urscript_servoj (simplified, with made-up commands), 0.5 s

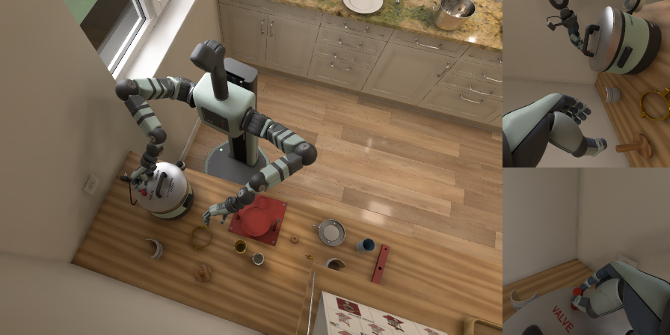R joints 135 21 57 113 67 21 65, 576 -117 251, 55 41 -73, 61 -80 0, 5, tips 14 26 104, 13 49 105, 6 38 53, -8 36 47. L joints 151 61 41 108 31 -17 -108, 546 249 285, 53 6 -84, -36 92 -16, 44, tips 13 -10 104, 18 -67 105, 3 -67 105, -10 -68 102. Torso joints 745. Base. Camera 709 510 1527, -33 -18 -93, -47 88 0
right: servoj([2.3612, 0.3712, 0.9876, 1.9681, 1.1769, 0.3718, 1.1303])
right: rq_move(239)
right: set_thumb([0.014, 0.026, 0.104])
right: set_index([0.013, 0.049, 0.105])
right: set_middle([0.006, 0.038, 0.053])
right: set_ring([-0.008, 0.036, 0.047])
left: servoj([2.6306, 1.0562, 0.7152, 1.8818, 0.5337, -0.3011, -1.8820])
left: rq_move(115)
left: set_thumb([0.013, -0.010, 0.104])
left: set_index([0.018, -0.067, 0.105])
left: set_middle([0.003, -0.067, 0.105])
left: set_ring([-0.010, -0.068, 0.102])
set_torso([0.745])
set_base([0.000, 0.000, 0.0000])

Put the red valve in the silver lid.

right: servoj([2.3711, 0.3701, 0.9916, 1.9642, 1.1789, 0.3595, 1.1260])
right: rq_move(255)
right: set_thumb([0.016, 0.052, 0.093])
right: set_index([0.019, 0.026, 0.093])
right: set_middle([0.006, 0.038, 0.052])
left: servoj([2.6315, 1.0565, 0.7153, 1.8819, 0.5344, -0.3016, -1.8819])
left: rq_move(116)
left: set_thumb([0.013, -0.011, 0.104])
